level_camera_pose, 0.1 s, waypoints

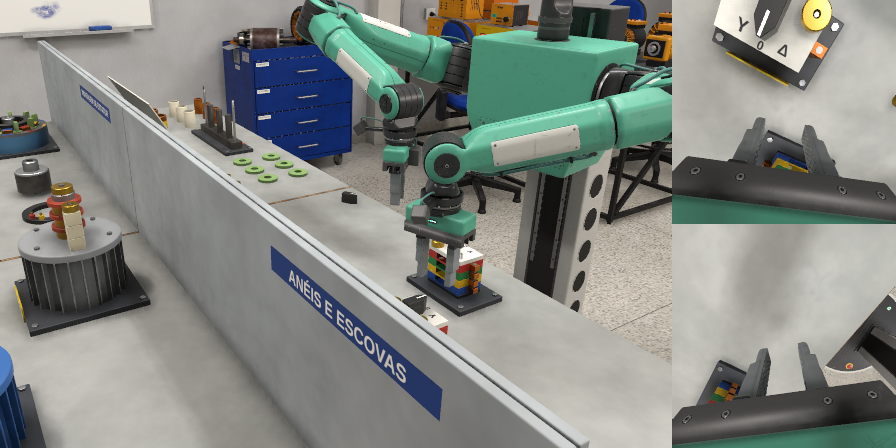R 137 498 1281, 0 100 -1, 28 1 96, 34. L 175 514 954, 0 100 -1, -76 1 65, 44. Base. Camera 622, 0 40 91, 100 -1 0
R534625570500600499528501596034 L544628489500600499424501565044 B500500500

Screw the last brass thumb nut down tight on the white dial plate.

R529627586500600500525500597034 L533630495500600499424500565045
